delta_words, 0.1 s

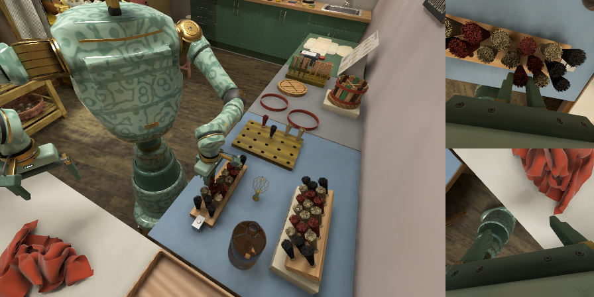R -446 503 315, 1 100 0, -82 0 -58, 110. L -10 599 420, 1 100 0, -48 0 -88, 24. Base. Camera 710, 5 72 69, 100 -6 0

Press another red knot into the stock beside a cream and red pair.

R right 0 L down 16 tipaway 0 close 24 B500500500
